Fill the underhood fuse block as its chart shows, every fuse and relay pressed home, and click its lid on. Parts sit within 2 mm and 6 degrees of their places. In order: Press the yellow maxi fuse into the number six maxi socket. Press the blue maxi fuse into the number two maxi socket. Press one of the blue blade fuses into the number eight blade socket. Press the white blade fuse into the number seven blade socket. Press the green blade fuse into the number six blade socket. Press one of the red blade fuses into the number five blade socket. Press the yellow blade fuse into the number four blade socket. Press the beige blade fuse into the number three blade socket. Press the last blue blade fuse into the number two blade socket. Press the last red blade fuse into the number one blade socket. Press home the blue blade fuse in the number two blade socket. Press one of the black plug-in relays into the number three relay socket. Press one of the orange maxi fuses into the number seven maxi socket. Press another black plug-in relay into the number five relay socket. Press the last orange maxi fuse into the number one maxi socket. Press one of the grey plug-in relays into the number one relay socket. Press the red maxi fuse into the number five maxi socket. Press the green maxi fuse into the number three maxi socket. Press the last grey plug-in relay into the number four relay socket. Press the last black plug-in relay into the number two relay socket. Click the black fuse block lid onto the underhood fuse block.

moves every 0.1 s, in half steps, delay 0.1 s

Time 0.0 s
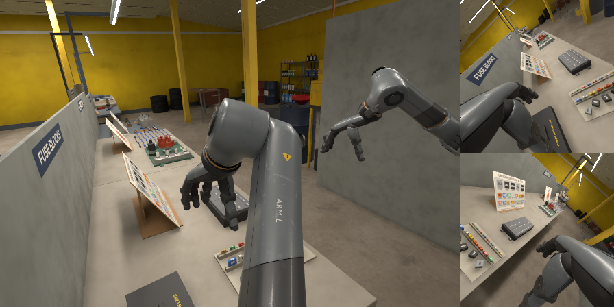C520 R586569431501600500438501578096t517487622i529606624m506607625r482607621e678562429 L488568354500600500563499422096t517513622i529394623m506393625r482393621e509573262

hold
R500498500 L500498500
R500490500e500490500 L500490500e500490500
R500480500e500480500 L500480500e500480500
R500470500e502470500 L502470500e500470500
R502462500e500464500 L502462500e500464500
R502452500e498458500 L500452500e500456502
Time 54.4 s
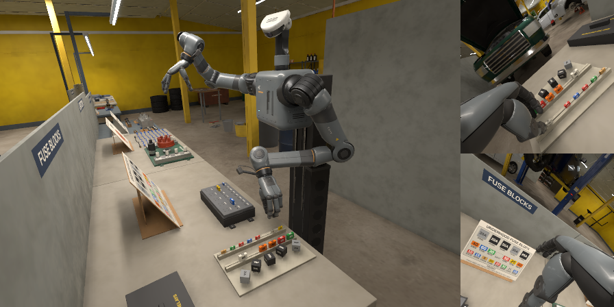C520 R435519539501600501404501471096t517487622i529606623m506607625r482607621e471512623 L530632442503600492463509592016t517469624i525437625m506437625r487460567e608585485

L505544489498484498500
L500526498
L500510500500498500500
hold
hold
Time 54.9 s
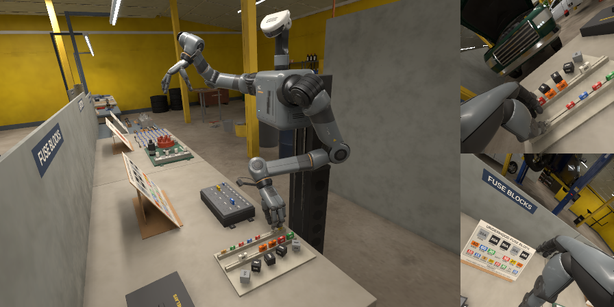C520 R435519539501600501404501471096t517487622i529606623m506607625r482607621e471512623 L532639440505599491454510588016t517469624i525437625m506437625r487460567e604587487

L500512500
L500524498e502502482
L500524498e505502471
L500518498e503500475
L502512498e503498488
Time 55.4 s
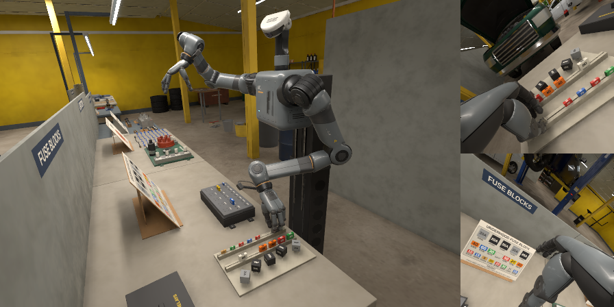C520 R435519539501600501404501471096t517487622i529606623m506607625r482607621e471512623 L532644440505599491454510588016t517469624i525437625m506437625r487460567e605587484

hold
hold
hold
L500502500t500494500i499505500m500505500
hold
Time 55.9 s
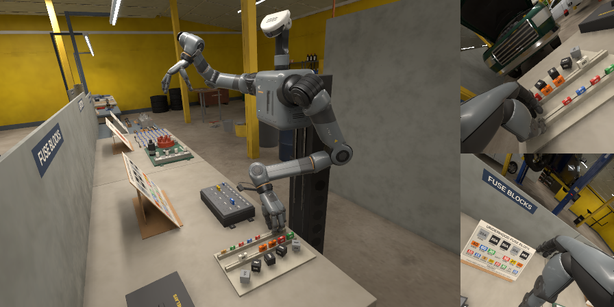C520 R435519539501600501404501471096t517487622i529606623m506607625r482607621e471512623 L532645439505599491454510588016t517469624i525437625m506437625r487460567e605587482

L500502500t500494500i499506500m500505500
Lt500494500i499506500m500506500
Lt500495500i499506500m500505500
Lt500499500i499506500m500506500
Lt502481492i499510496m500508495r500500499
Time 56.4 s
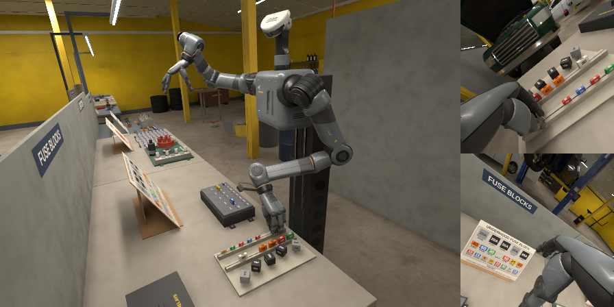C520 R435519539501600501404501471096t517487622i529606623m506607625r482607621e471512623 L532645439505599491454510588002t517463625i524444625m506444625r487460567e605587482

Lt506463480i499518491m500516490r500500497
Lt509451466i498525485m500521484
L500498500t509454468r500500497
L500484500t509454469i498527485m500523485r500500497
L500468500t509456470r500500497
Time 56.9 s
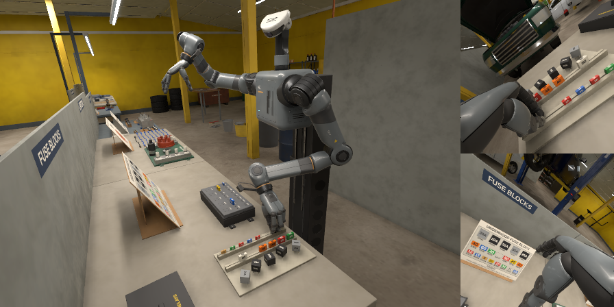C520 R435519539501600501404501471096t517487622i529606623m506607625r482607621e471512623 L532645439505600491454510588000t516459623i524444625m506444624r487459563e605587482

L500452502500508500500i498528485r500500497
L497440508500518500500
L484428532500532500500r500499497
L468428558500544500500e520488502
L453450584500552500500e511494505
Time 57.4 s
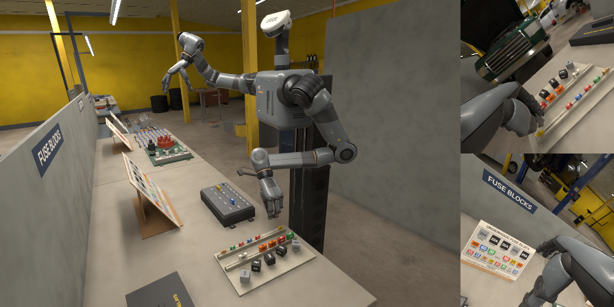C520 R435519539501600501404501471096t517487622i529606623m506607625r482607621e471512623 L530631442504600491466510593000t516459623i524444625m506444624r487459560e609585481

L441478603500556500500t510456470r500499498e497504494
L436496612500556500500e486510483
L436502612500556500500e476516483
L436502612500556500500e466520486
L437502614502556502500e460522488
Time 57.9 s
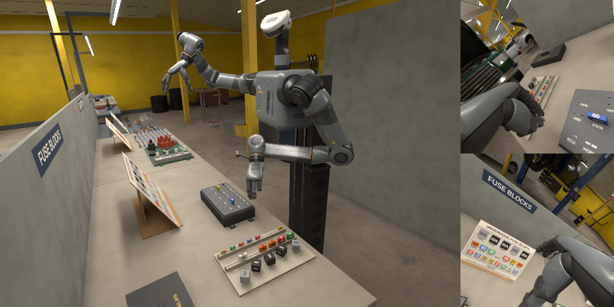C520 R435519539501600501404501471096t517487622i529606623m506607625r482607621e471512623 L513624472499599490520511597000t516459623i524444625m506444624r486458557e607586479

L437502614502556502500e453522493
L437502614502556500500e447524498
L435500614502558500500e434526489
L436502612502556500500e430524490
L441508603502552502500e435518497
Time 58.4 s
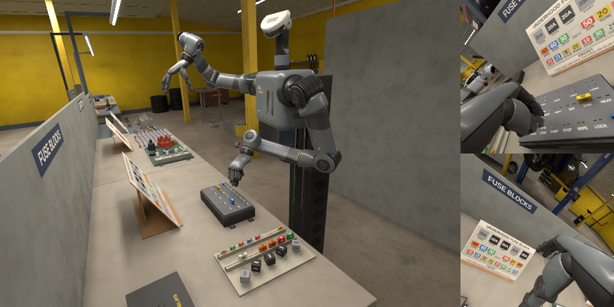C520 R435519539501600501404501471096t517487622i529606623m506607625r482607621e471512623 L498624499494599492562510578000t516459623i524444625m506444624r486458557e593592477

L446514593502548502500
L461524567502540500500
L477534541502528500500
L488538519502516502500
L495532507
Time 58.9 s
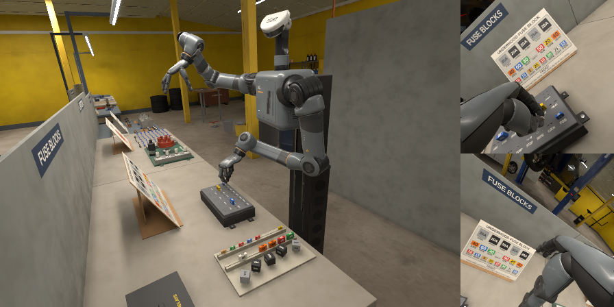C520 R435519539501600501404501471096t517487622i529606623m506607625r482607621e471512623 L486630520492600495587510548000t516459623i524444625m506444624r486458557e580596477

L500518500
hold
hold
hold
L500502500
L500504500t511456471i498529484r500499500
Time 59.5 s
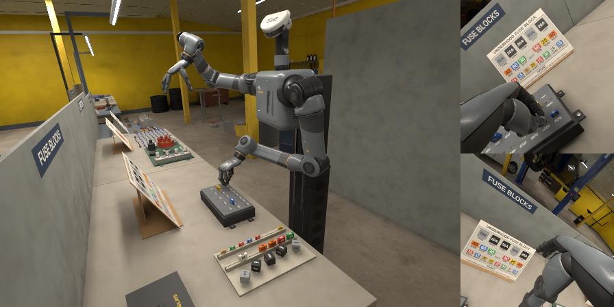C520 R435519539501600501404501471096t517487622i529606623m506607625r482607621e471512623 L485634520491599496588510546000t516459623i524444625m506444624r486458557e580596475

L500506500
L500508500
L500510500
L500512500
L500514500
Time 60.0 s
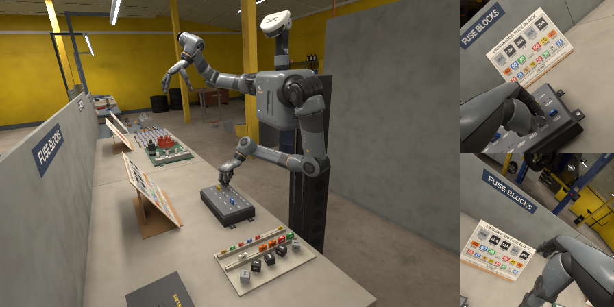C520 R435519539501600501404501471096t517487622i529606623m506607625r482607621e471512623 L485635520491599496588510547000t517459623i524444625m506445624r486457556e580595475

L500516500
L500520500
L500524498
L500526500
L500526500
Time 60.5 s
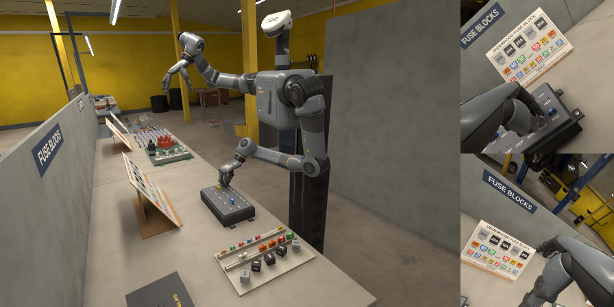C520 R436519539500600501404501471096t517487622i529606623m506607625r482607621e471512623 L485637521490599496588511546000t517459623i524445625m506445624r486457556e580595475

L500528500t509455469i498527485
L496502500500500500500
L498500500500500498500
L498502500
hold
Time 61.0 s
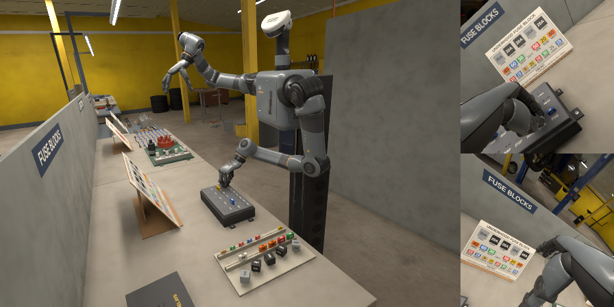C520 R436519539500600501404501471096t517487622i529606623m506607625r482607621e471512623 L485637521490599496588511546000t516459623i524445625m506444624r486457556e580596475

hold
hold
L500502500t509456472i498526487m500523486
L500502500500500498500t504477490i499513495m500512494
L500500500t500501500i500499500m500501500
